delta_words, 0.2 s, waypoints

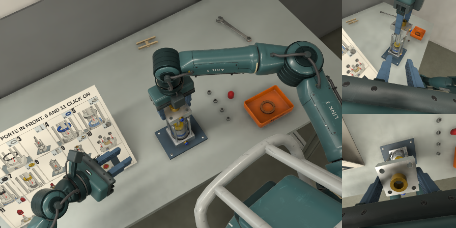R -81 830 464, -1 100 0, 88 0 48, 70. L -214 790 310, 58 47 66, 75 1 -66, 30. Base. Camera 1019, -10 88 47, 99 11 0

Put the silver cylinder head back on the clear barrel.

R down 5 tipaway 0 close 10 L right 0 B500500500
